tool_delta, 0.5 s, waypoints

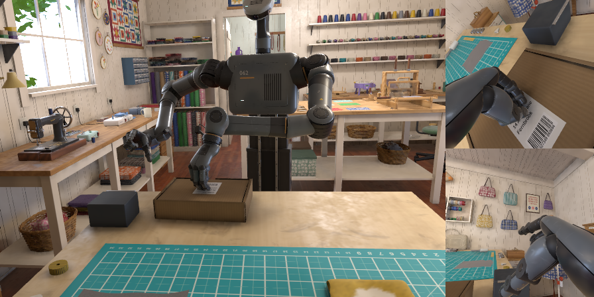R -317 293 1200, 23 42 -88, -50 -72 -48, 71, tips 17 -13 122, 29 105 124, 6 44 75, -13 40 66. L -83 388 1074, 7 99 11, 56 -13 82, 4, tips 17 -37 124, 24 -58 125, 6 -57 125, -13 -57 121. Base. Camera 470, -1 24 97, 100 4 0

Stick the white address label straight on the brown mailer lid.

R500500500t500500500i500499501m500500500r500500500 L498503488501500500529t500517500i502484500m500484500r499488500 B500500500
